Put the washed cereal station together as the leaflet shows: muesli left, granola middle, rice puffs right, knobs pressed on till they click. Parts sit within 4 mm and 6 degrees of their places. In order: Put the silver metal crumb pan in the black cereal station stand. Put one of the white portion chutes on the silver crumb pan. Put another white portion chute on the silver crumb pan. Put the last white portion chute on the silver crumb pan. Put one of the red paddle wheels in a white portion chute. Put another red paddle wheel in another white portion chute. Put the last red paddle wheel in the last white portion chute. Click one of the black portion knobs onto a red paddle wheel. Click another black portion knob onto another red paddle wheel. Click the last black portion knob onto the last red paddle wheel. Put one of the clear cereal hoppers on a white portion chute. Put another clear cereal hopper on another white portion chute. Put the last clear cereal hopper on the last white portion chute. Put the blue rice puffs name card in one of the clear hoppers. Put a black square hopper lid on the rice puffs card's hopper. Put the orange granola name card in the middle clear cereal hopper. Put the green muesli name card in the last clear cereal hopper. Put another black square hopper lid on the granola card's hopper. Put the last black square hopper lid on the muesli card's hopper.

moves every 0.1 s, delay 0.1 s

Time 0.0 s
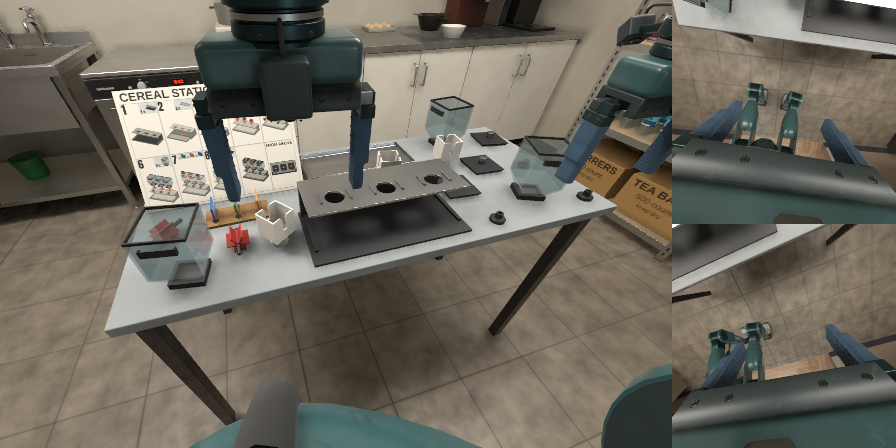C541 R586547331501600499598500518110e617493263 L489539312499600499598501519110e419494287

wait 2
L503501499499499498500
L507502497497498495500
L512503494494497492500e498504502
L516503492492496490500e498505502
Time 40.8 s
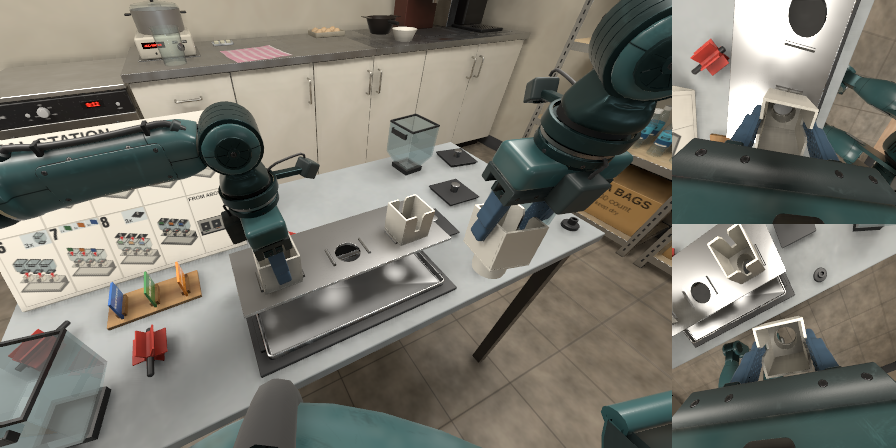C541 R552560320499598518598498520055e621529286 L476585325509600504543500409055e402535293

L500501500
hold
R499500500500501500500 L500498500
R493498502500505500500 L500495500
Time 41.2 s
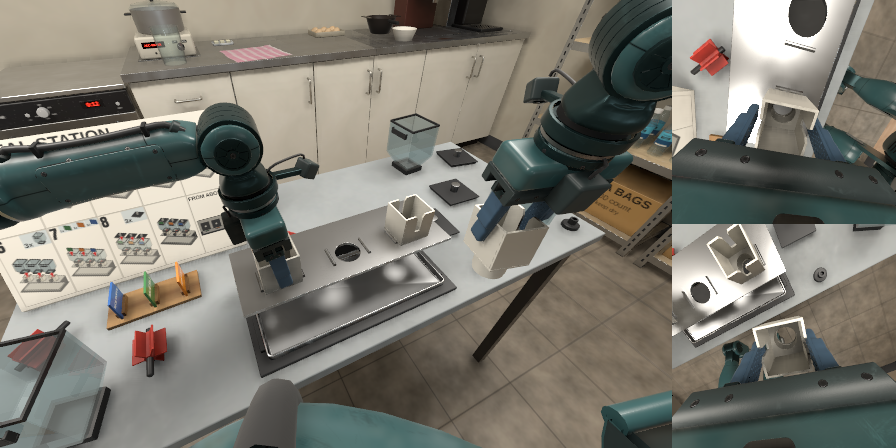C541 R552560320499598518598498520055e621529286 L476586325509600504542499409067e402535293

R485496506499511499500 L500492500
R472494511499520499500e473485535 L500484500
R459492516499529499500e459479545 L498474500499499500500
R449495519500537499500e446474548 L490467499499496501500
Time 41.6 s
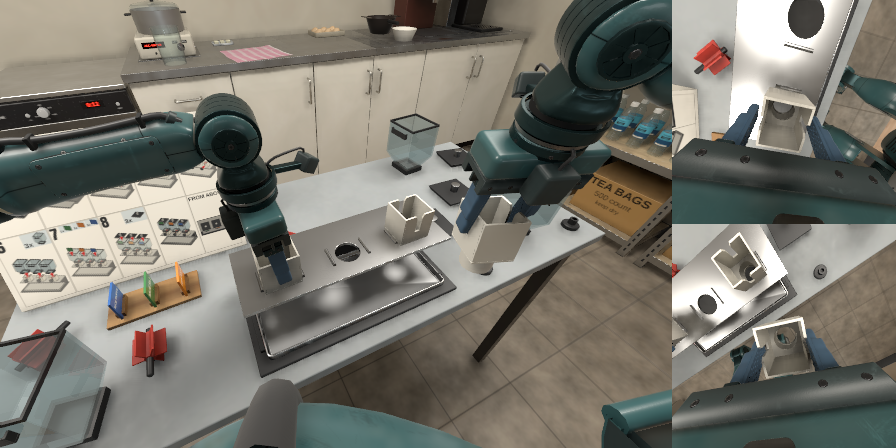C541 R546559322502598517600497504055e615526294 L476582325509600504543500410067e402533293

R444502521501543499500e438472543 L479466498499493501462
R443512522503545498500e435478537 L464472495499490501500
R445522522505545498500e433491532 L451480493498487501500
R450528520506541498500e439500525 L439489493498485501500
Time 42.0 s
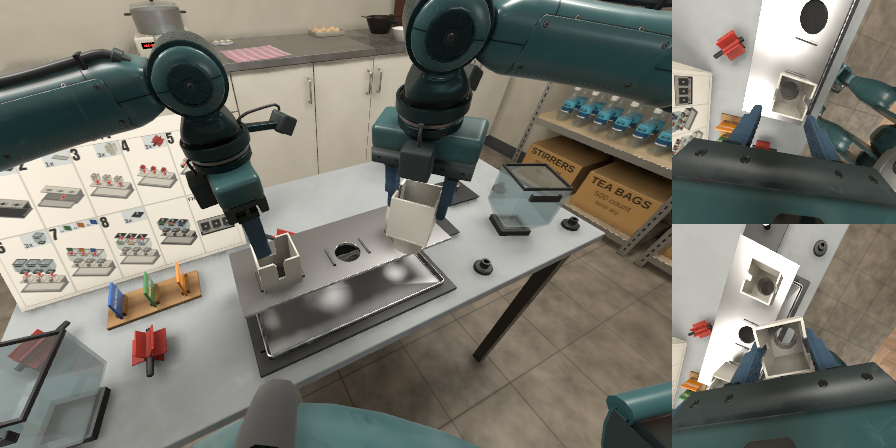C541 R524560331515598514585495448055e590515313 L468569324507600503551499414055e397527289

R459528516505534498500 L433496492498485501500
R472521511504524499500 L431501491498484501500e461504457
R482514507503516500500 L430505491498484502500e466504456
R492507504502508500500 L434512492498484502500e471507457
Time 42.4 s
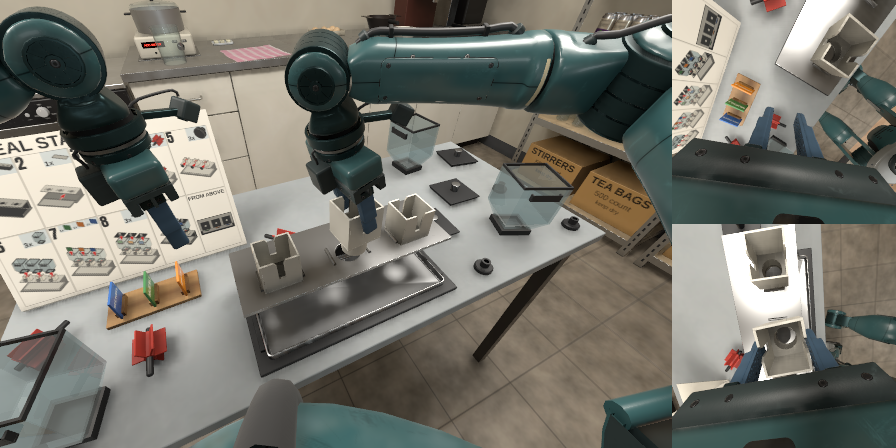C541 R507570337525596512550498413055e568516321 L441566321506600502569497427029e381527273

R497503501 L437520492499484502500
L440530493499484502500
L441537492499484502500
L443541493498484503500
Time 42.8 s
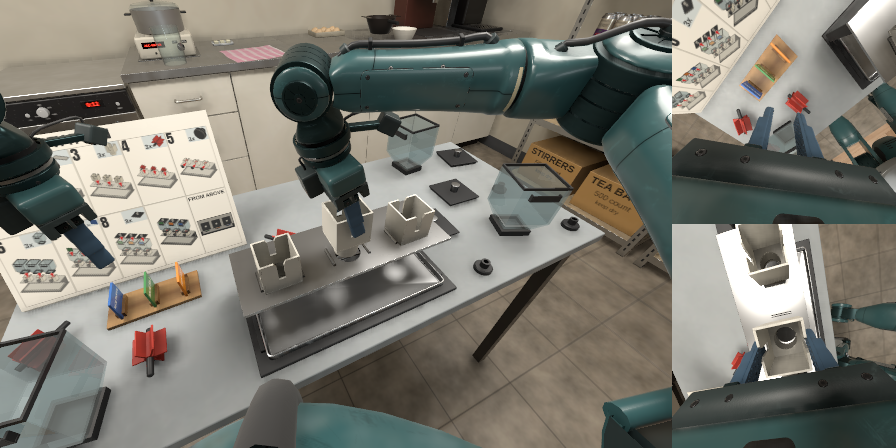C541 R504572338526596512543500410055e565517322 L414574318503600501584498446029e370532256

L444541493499484503500
L450537494499486502500
L457532494500488502500
L469523496500491502500
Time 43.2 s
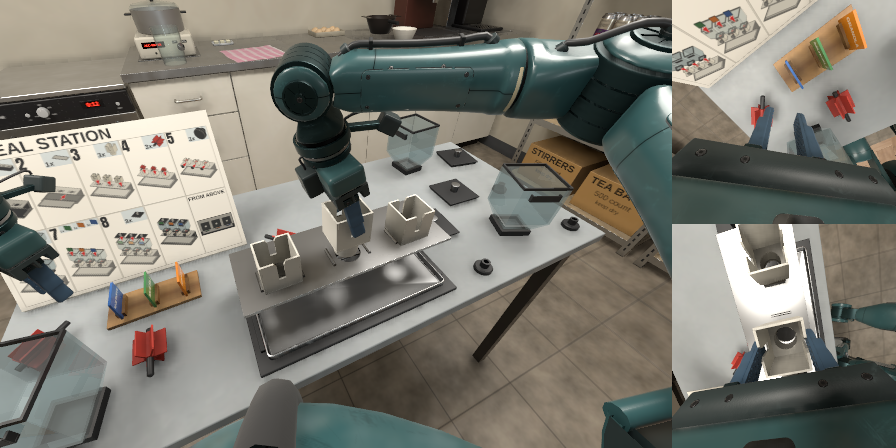C541 R504572338526596512543500410055e565517322 L391591315500600499594499466029e366537244

L481514498500494501500
L491506499
L497502500
hold
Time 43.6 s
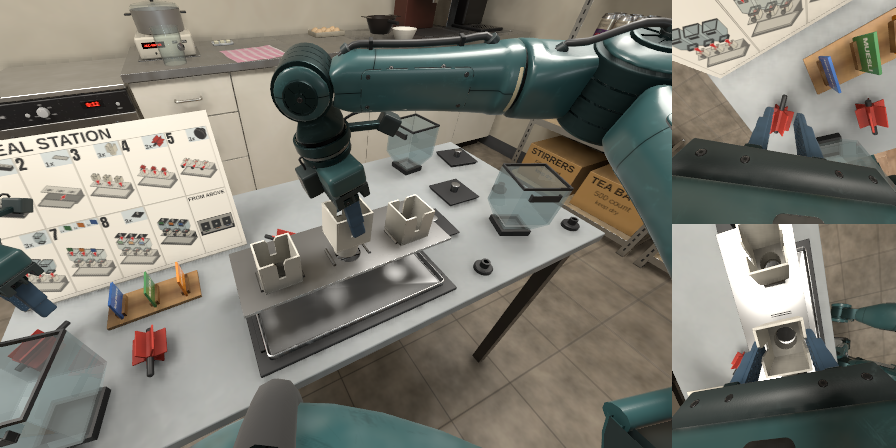C541 R504572338526596512543500410055e565517321 L381598313499600499597501475029e365539240

hold
hold
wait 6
R501502501500501500500 L501508501
R503504502 L501517502
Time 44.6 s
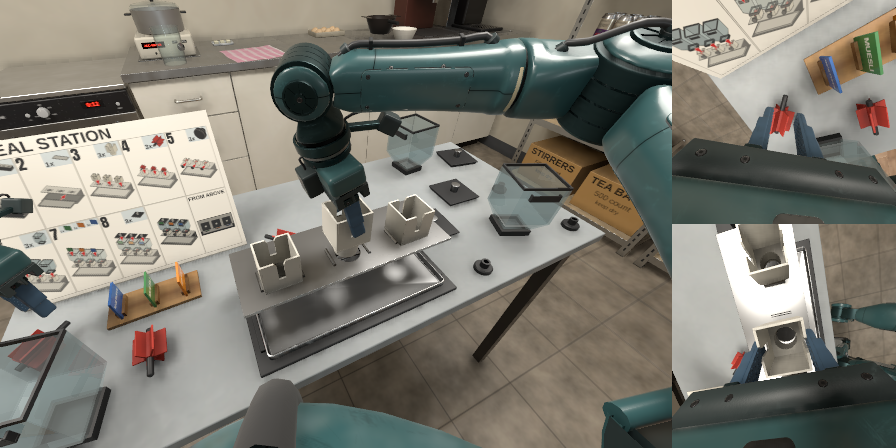C541 R504572338526596512543500410055e565517321 L381598313499600499597501475029e365539240

R503507503 L501525502500500499500e501503505
R502509502500500501500 L500528502e501503505
R501512501 L500527501
R501514501 L500523501
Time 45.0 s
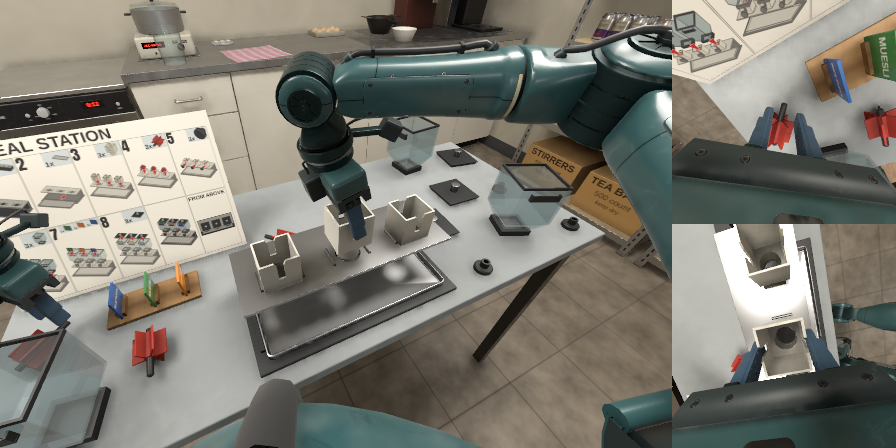C541 R505575339525596512543500410055e566518322 L381607314500600499597500475029e366540242

R500516500 L500517500
R500517500 L500512500500500500470
R500513500 L500506500
R500507500
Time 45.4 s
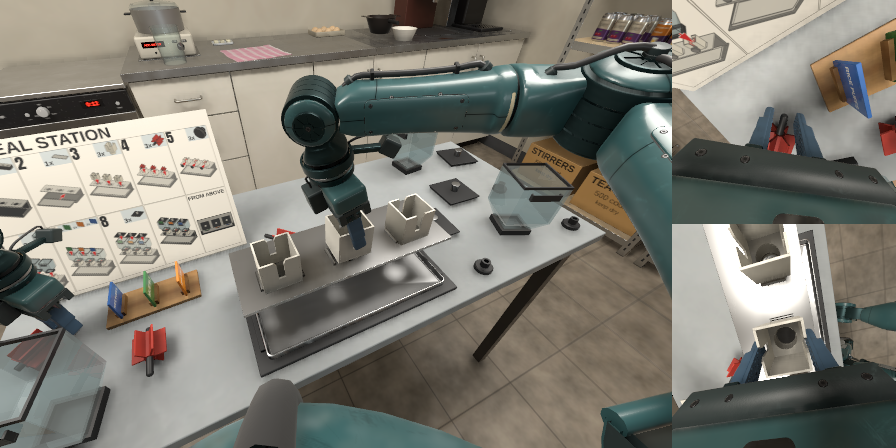C541 R505581340525596512543500410055e566521322 L381615314500600499597500475024e366542243

hold
hold
hold
R500501500500501500512 L500496500
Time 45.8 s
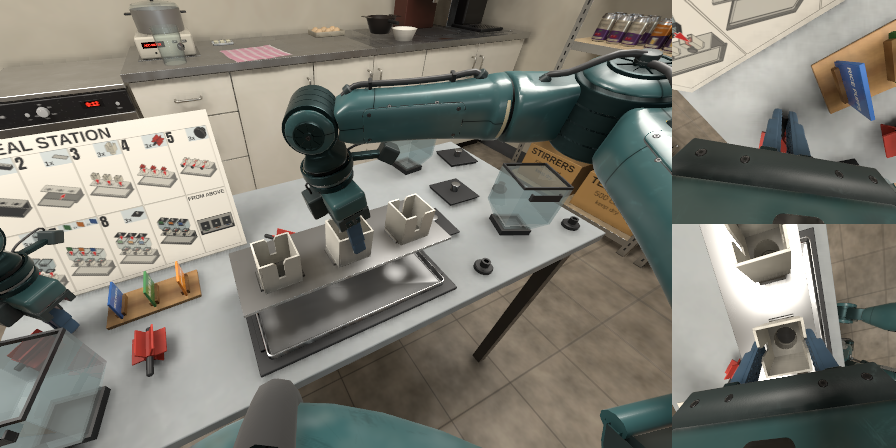C541 R505582340525596512543500410055e566522323 L381615314500600499597500475008e366542243

R500500500 L501490500
L507481501500504500500
R500498500 L515472502500509500500
R500496500 L526464504500516500500
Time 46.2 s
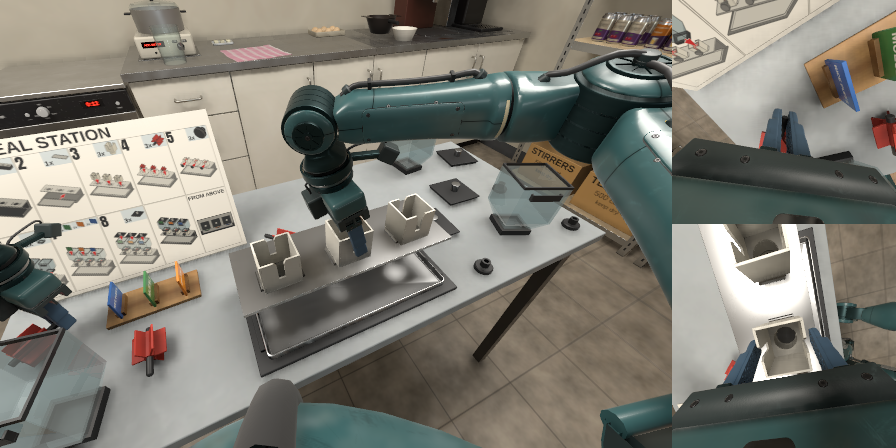C541 R505582339526596512542500409067e566522323 L383610315500600499596500471008e366541243

R500492500 L537461505499522500500
R501485500500499500500 L547458507499528500500
R503478499500498500500 L551458507499531500500e507488526
R509473496499493501500e503493498 L554457507500533499500e510485530
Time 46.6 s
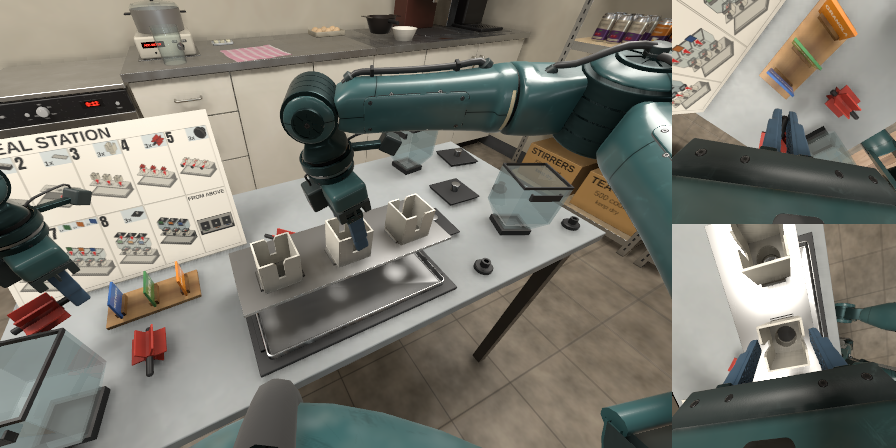C541 R506578339525596512543500410067e566521322 L400593317499600499580500440008e367538248

R517473492498486502500e524487492 L555457507500533499500e515484532
R530479487496476502500e540489486 L555458507500533500500e517484537
R540483484496468503500e552495481 L555458507500533500500e522482539
R548487481495462503500 L556459507500533500500
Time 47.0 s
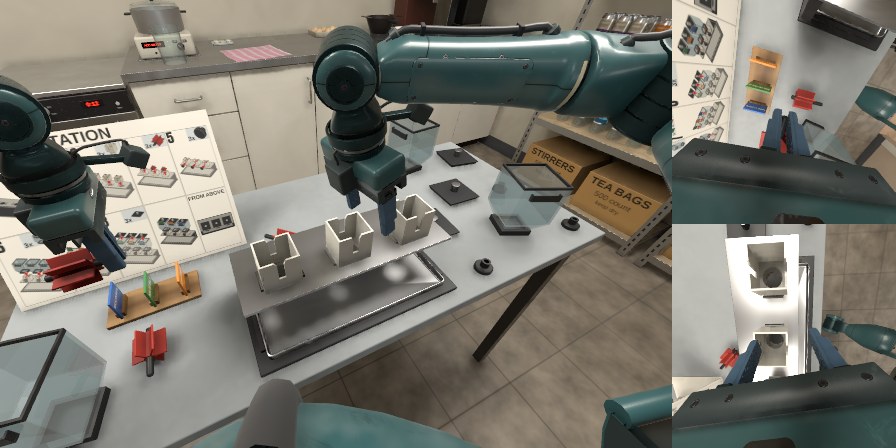C541 R515568335520597514565498424067e576516319 L423575320500600499543500410008e373532262

R552489479496459502500 L555462507500533499500
R554490478498457501500 L558471507500533499500
R553491479499458501500 L560481507500533500500e538482536
R548492481499462501500 L563495508500532500500e541482533
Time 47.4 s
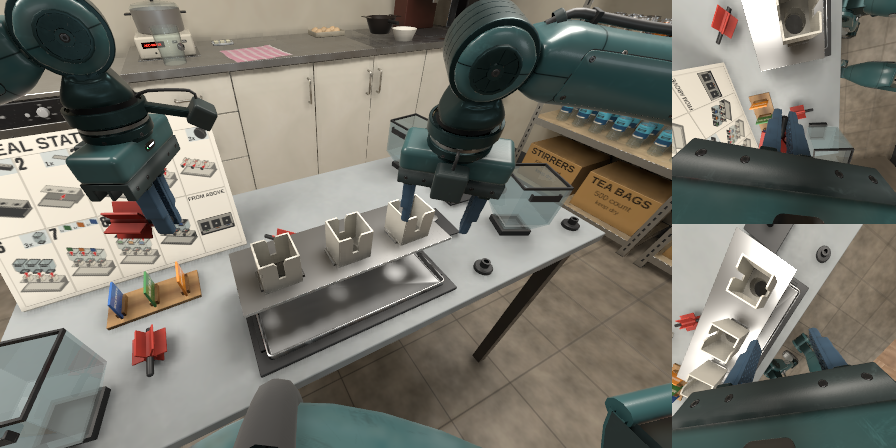C541 R536563327507598517597498474067e603520306 L447561323500600499495499400008e385525278

R541493483500468501500 L565504509500532500500e545488532
R529495488501477500500 L566511509500532499500e550498532
R519496493501485500500 L567513508500533499500e552505529
R509498497500492500500 L567514508500533499500e556506525
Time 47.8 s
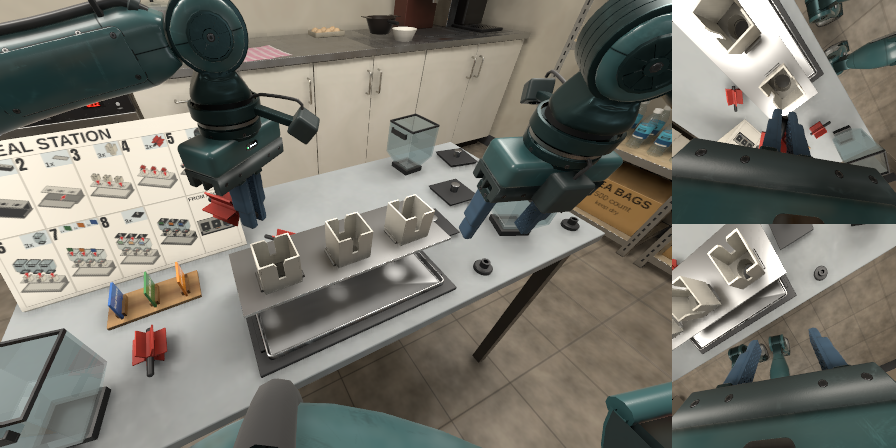C541 R551561320498598519599499515067e620526287 L474563326499600498450498414008e405520293

L566513508501532499500
L560513508501529499500
L551511507501525499500
L537507506501518500500
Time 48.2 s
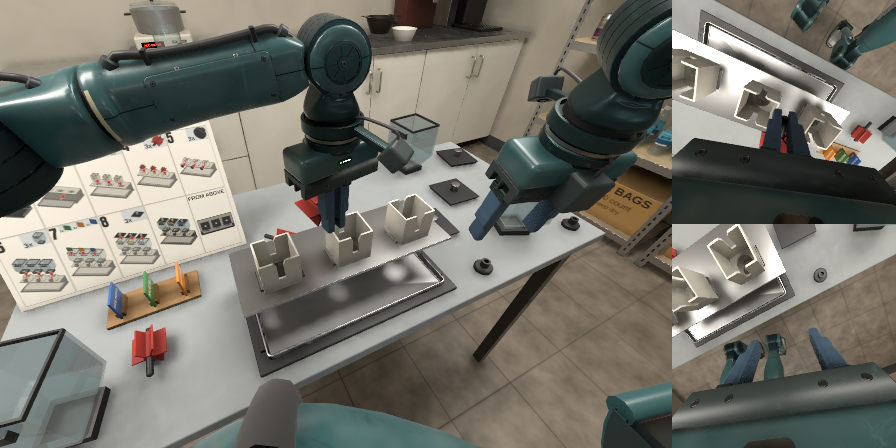C541 R553560320497598518598499520067e622527284 L501568329500600498417499444008e429522302

L524505503500512500500
L510503502
hold
L500499501501500499500
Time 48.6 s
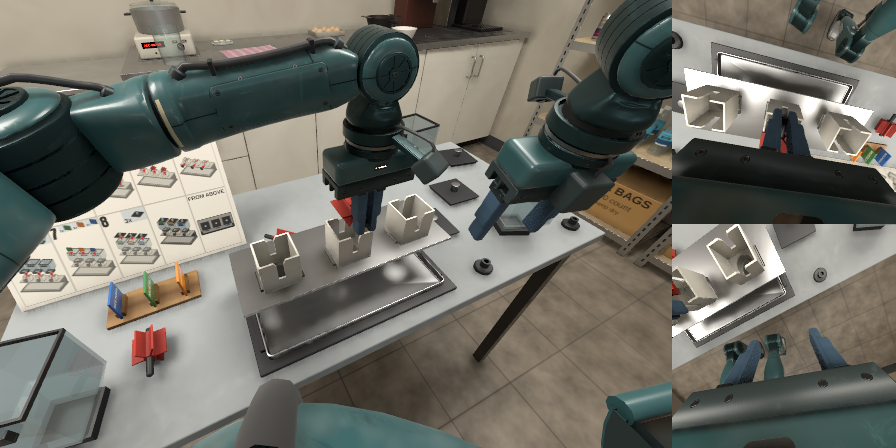C541 R553560320498598518598499520067e622527284 L510570330499600498410499457008e440524303

hold
hold
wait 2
L499502497
L498504495
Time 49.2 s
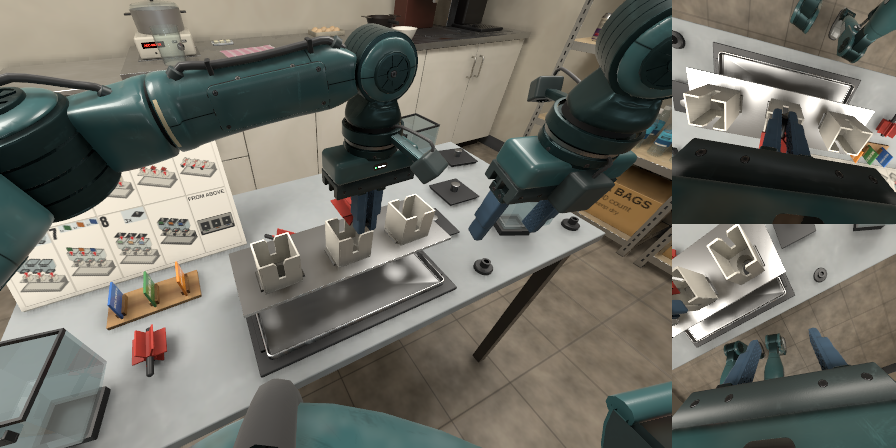C541 R553560320498598518598499519067e622527284 L510570330500600499410500457008e440524303

L498507495501500500500
L498509496
L499513498e496502500
L499515500e499505501
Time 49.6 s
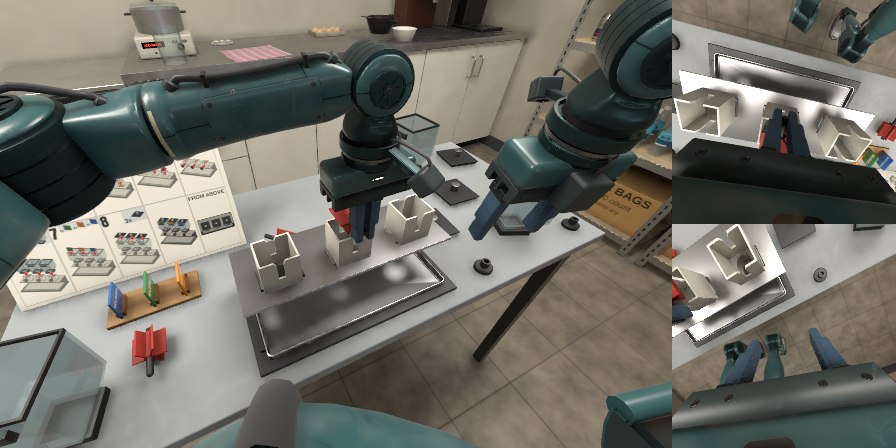C541 R553560320498598518598499520067e622527284 L509573328500600500410500457008e438526303

L500517500e499508501
L500519500
L500521500
L500522500
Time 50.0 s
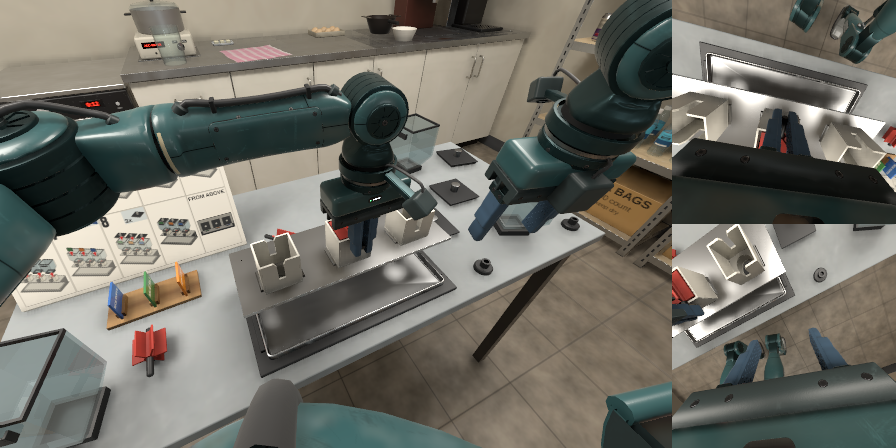C541 R553560320498598518598499519067e622527284 L509581328500600500410500457008e437529303

L500517500
L500510500
L500504500
hold
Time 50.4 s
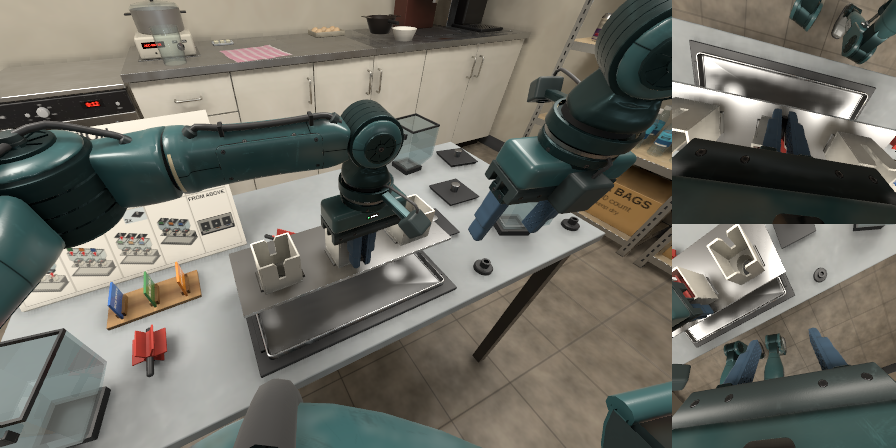C541 R553560320498598518598499519067e622527284 L509587328500600500410500457008e437532304

hold
L500500500500500501514
L500499500
L500498500500500500500
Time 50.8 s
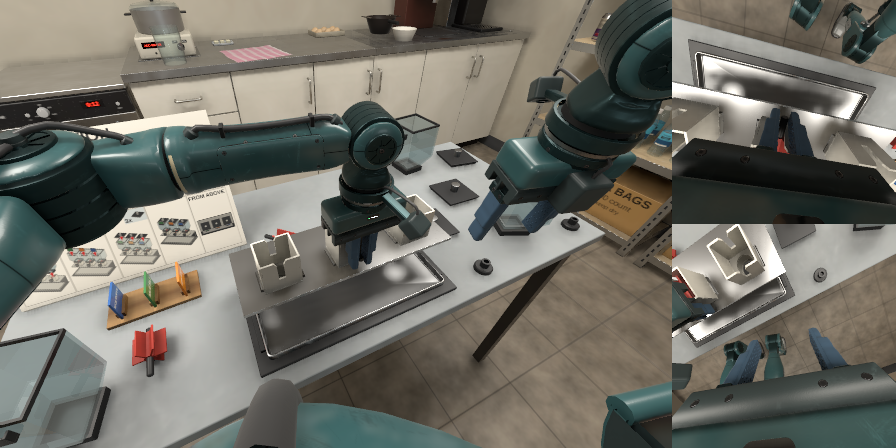C541 R553560320498598518598499519067e622527284 L509587328499600500409500457018e437533304

L500498500
L500496500
R499501499500500500462 L500493500
R493503496 L498485498500499500500
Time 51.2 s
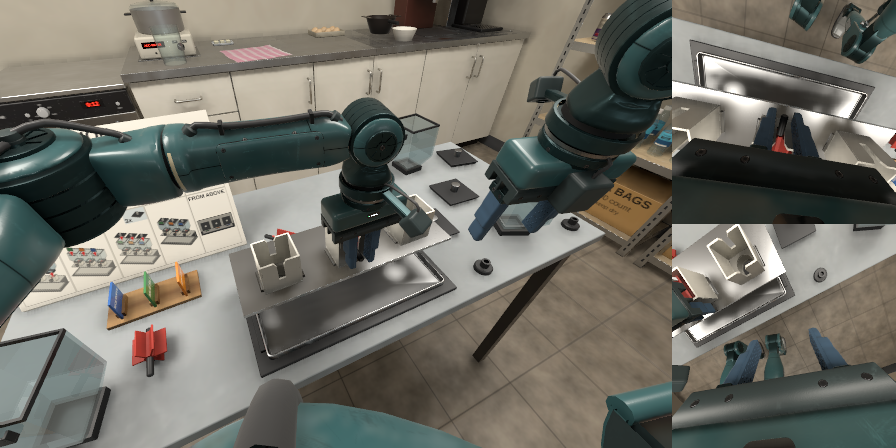C541 R553560320498598518598499519067e622527284 L509586328500600500410500457022e437532304

R485505492499499501500 L494478495500497500500
R471509486497498502500 L486474487500493499500e483483497
R459514480496497503500 L478474479500489498500
R448518474495496504500e473490535 L468476470500484497500
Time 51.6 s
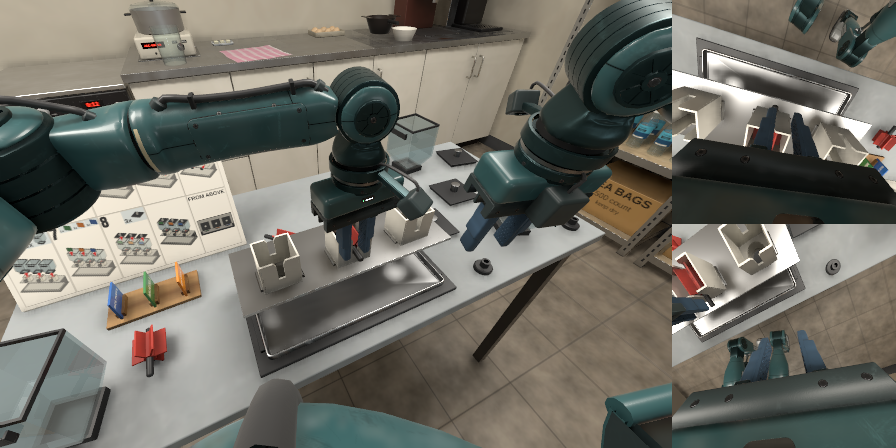C541 R544563316495599516598501521033e619526288 L505577324501600500413501451022e434527303

R441521470494495504500 L460479463500479497500
R438521469495495505500 L455481459499477497500
R438521468495495505500 L454481458499477497500
R438521469494495506500 L453481460498476497500e447491472
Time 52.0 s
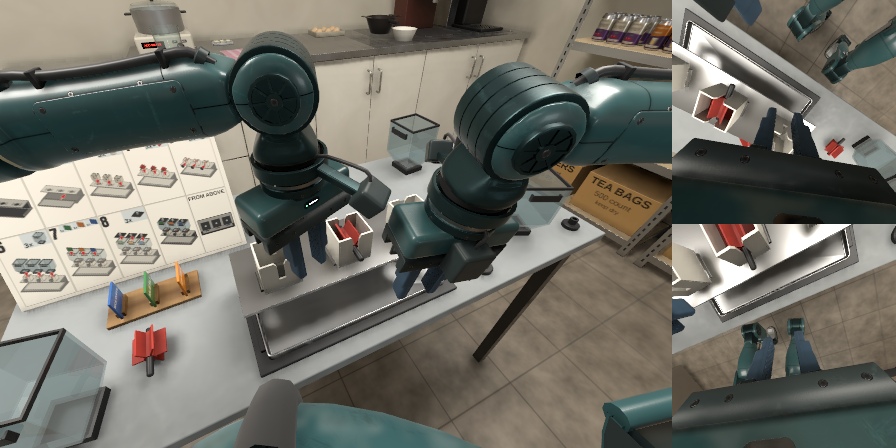C541 R520572303489599508596508528029e604522305 L488568309505600502431505428022e414523298

R437521472494495506500 L451482464498476497500e448491466
R436521478495495506500 L447482472498476497500e447495459
R433521485495495506500 L444481479498476497500e447499452
R432520494495496506500 L441481488497477497500e451503447
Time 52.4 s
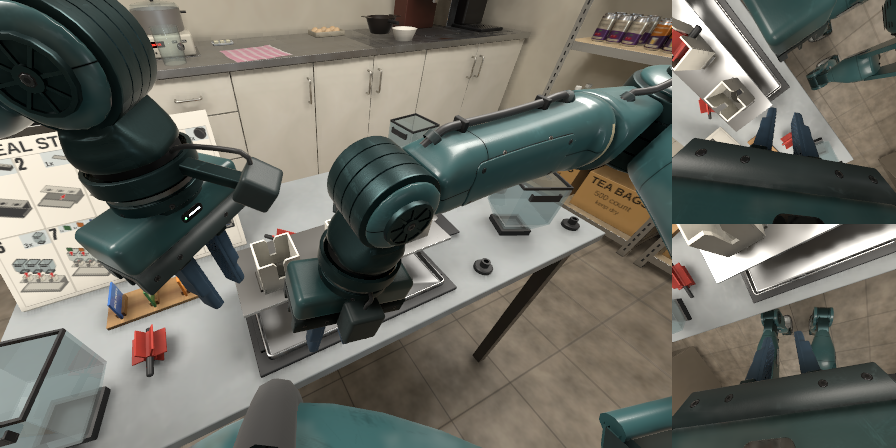C541 R493581292481598499592518534029e577524321 L467559295509600503460506408022e392520283

R431520500495496506500 L438481494497476496500e456507442
R431521504496495507500 L436481497497476496500e462509440
R430521506496495507500 L437482497497477497500
R430521507496495507500 L444484498497479497500
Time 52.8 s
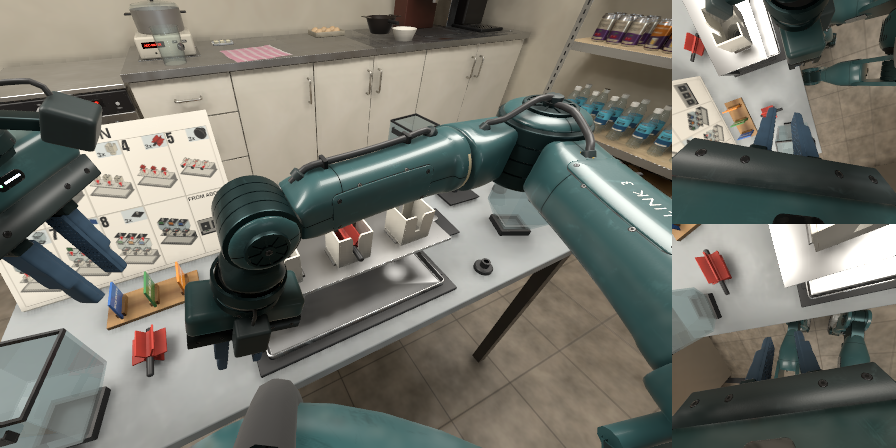C541 R465590291474596491588528538029e552532325 L441552293514599503494504400022e373522260

R431520507496496507500e449523490 L452486499497482497500
R437519507497496506500e456519488 L465489499498487498500
R447516507498497505500e463516487 L478493499499492500500
R462511506498498504500 L489497500499496500500
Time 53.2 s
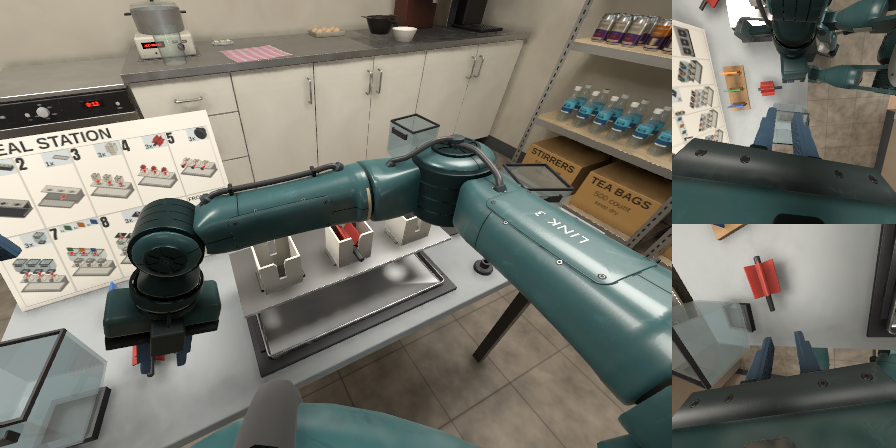C541 R438598293468593483583536542029e531542321 L423546292517598504517501401022e367526243

R475507505499499503500
R488503504 L500500500
hold
R500500502500500501500
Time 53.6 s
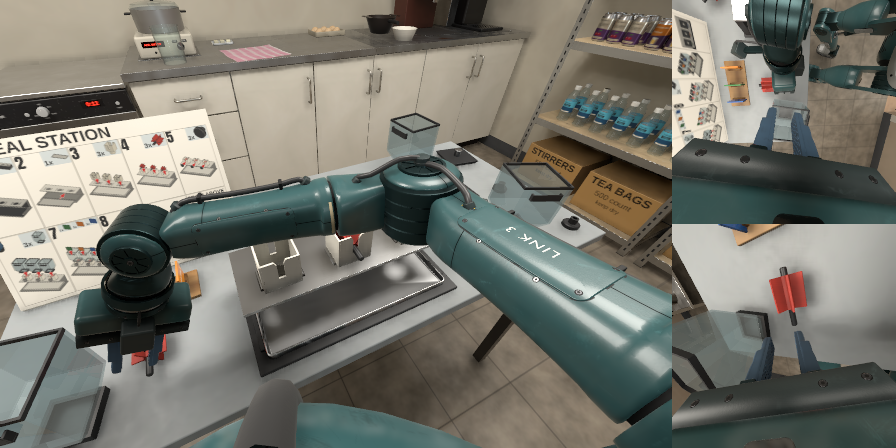C541 R428600294465592481581540543029e522545317 L421545292517598503519500402022e366526241

hold
hold
hold
R497506503
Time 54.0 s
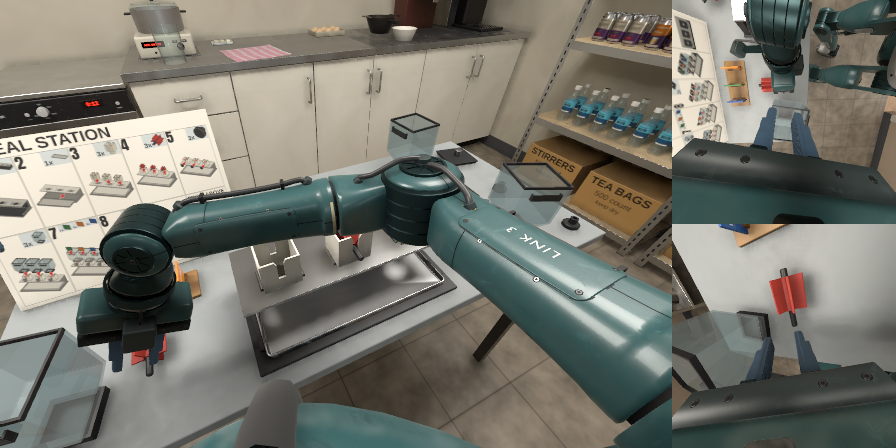C541 R428600294464592481581540543029e522546317 L421545292517599503519500402022e366526242

R495512505501500501500
R495518504
R496522503500500501500
R498523502
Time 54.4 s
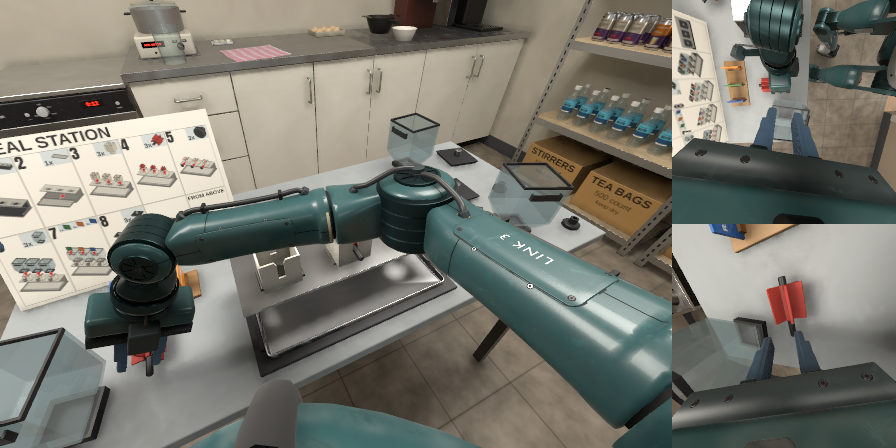C541 R427606296464591482580541543029e521548317 L421545292517599503519500402022e366526242

R499521502
R500516500
R500511500
hold
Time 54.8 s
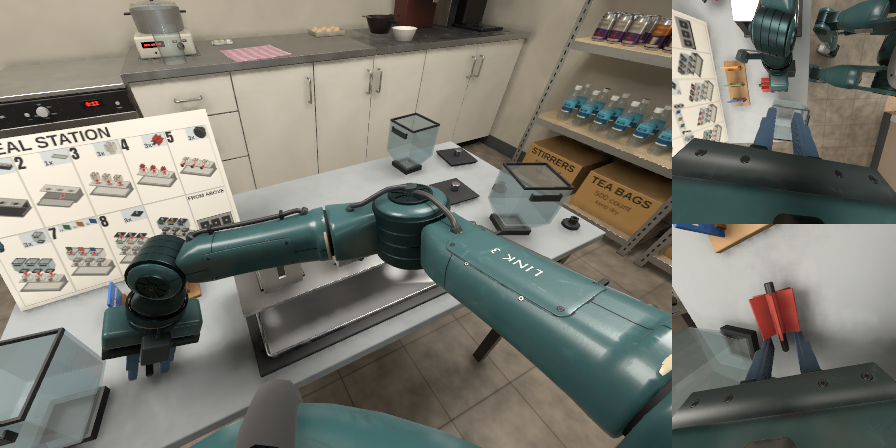C541 R426614296463591481580541543029e521553315 L421545292517599503519500402022e366526242

hold
R500500500
R500500500500500500470
hold
hold
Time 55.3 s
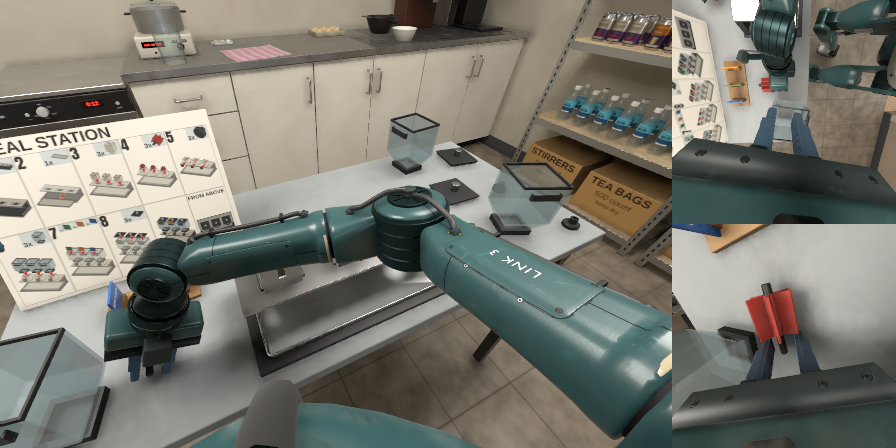C541 R426615296463591481580541543024e521554315 L421545292517599503519500402022e366526242

hold
hold
hold
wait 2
R500496500
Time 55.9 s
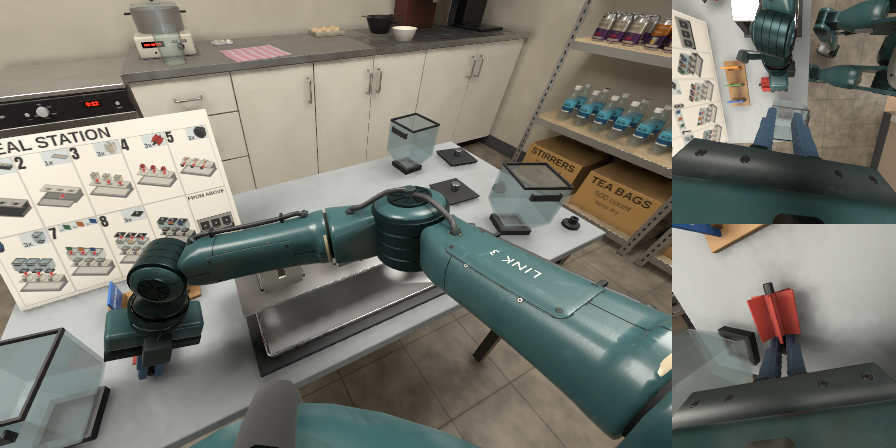C541 R426615296463591481580541543008e521554315 L421545292517599503519500402022e366526242

R501490501e500491502
R505480502
R511472505 L501501501500500500508
R521462509 L503504506501501501500
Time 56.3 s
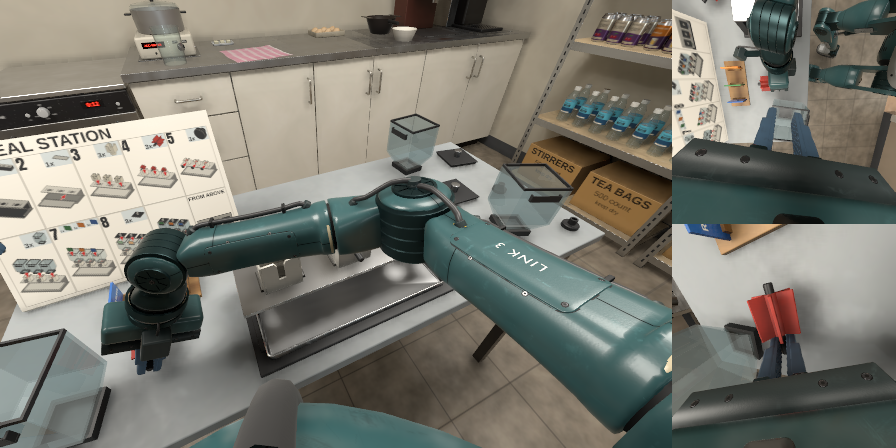C541 R428610297463591481580541543008e522552316 L421546292517599503519500402023e366526241

R531456513 L506509513502502501500
R538453516500500500500e538474515 L512516524504504501500
R543452518e544474513 L517523535506506501500
R545452518500500500500e545475510 L522530544508508501500
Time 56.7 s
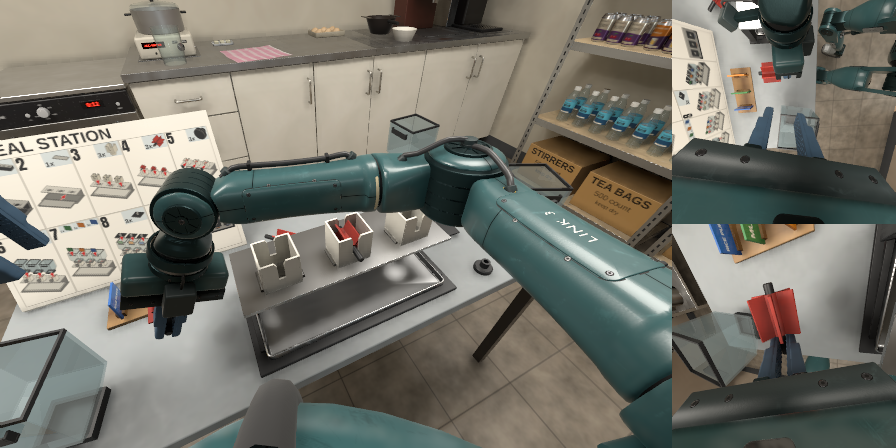C541 R441591303463591482580541543008e534543322 L425551299516599506515504401030e367527245

R545452519e545477506 L525534550509509501500
R545452519e543477502 L526535553509510502500
R545452519 L526536554510510502500
R545454519 L526536553510509502500
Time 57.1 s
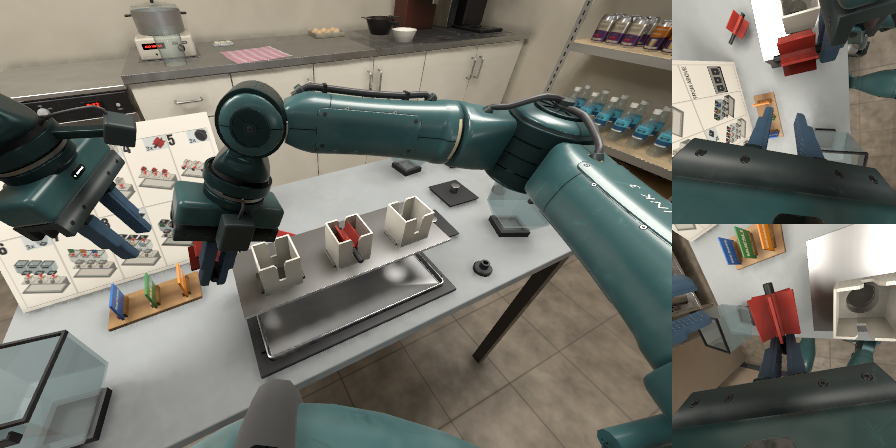C541 R460571311463591482580542542008e553532325 L435566320515598516501516401030e372529260

R546454519500501500500 L526535554510509502500e523512536
R548465520 L526535553510509503500e526510535
R551477522 L526536553510509503500
R554494524 L526536553509509504500
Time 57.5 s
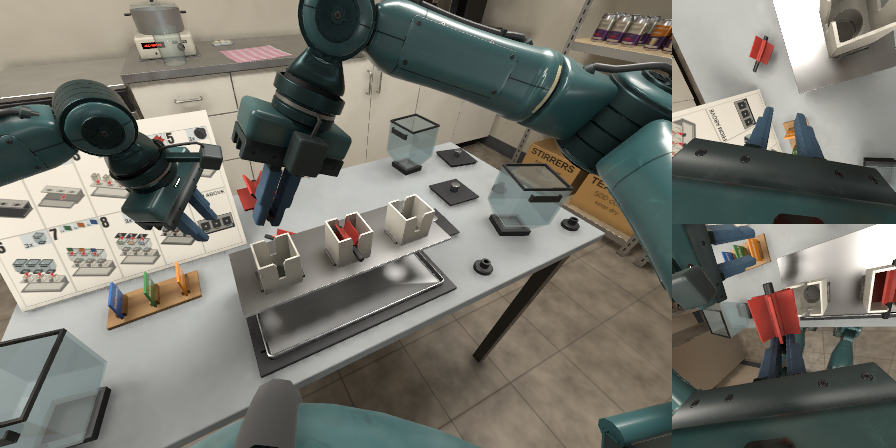C541 R480554319462591482581542541008e570526322 L447580342515595527487529405030e381534275

R556506525e547509484 L525534553509509504500
R558516526500501499500e546512481 L524531548509508503500
R560520527501501499500e544513478 L520527541508507503500
R560522527e541515476 L514519530506505503500
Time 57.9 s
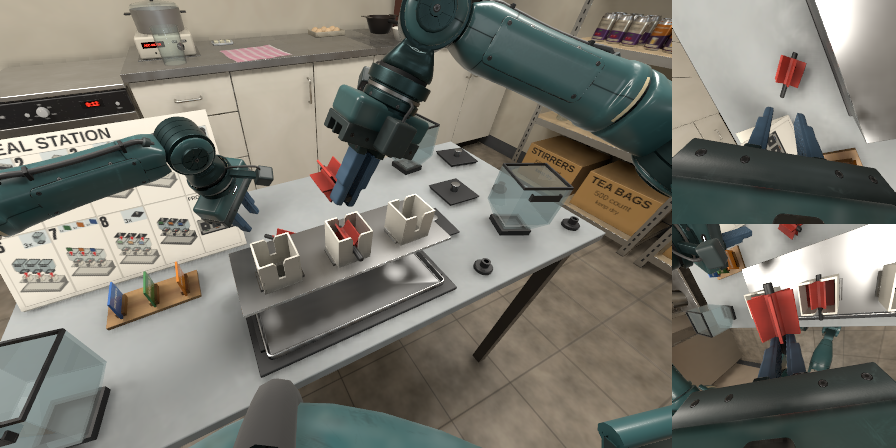C541 R504557330462591482581542541008e590529316 L457594363514592536474538411030e395541288

R559521527e534513477 L508512519504502502500
R552519523e528511479 L503505509
R544516520501501500500e521508482 L501502503501500500500
R533512515e514504488
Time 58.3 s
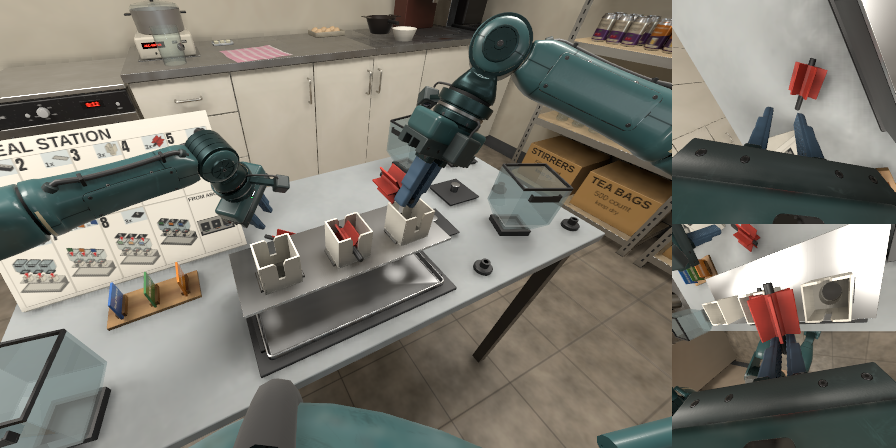C541 R527566340462591482581542541008e604536306 L460599370513591540470542414030e402545292

R521507509 L500500500
R509502504
hold
hold
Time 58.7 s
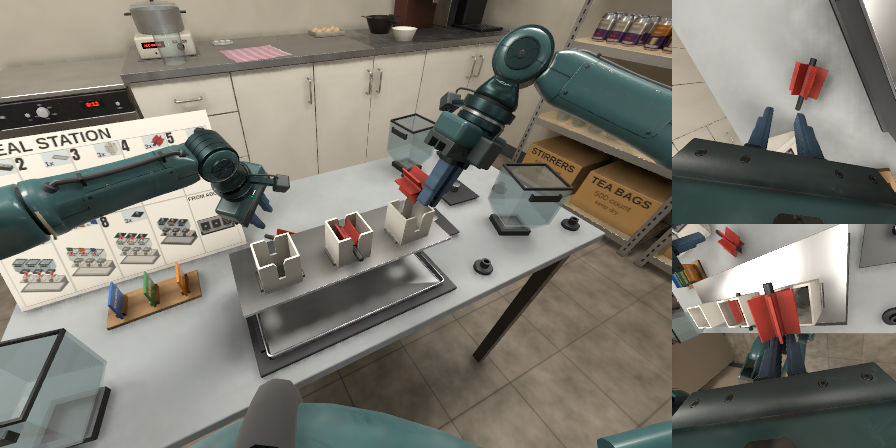C541 R535568343462591483582541540008e609537302 L460599370513591540470542414030e402544293

hold
R500500500
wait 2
R500504499499500499500 L501507500
R501508498498499499500 L502515500500501499500
R502511497498499499500 L502523500
R502513497 L501526500
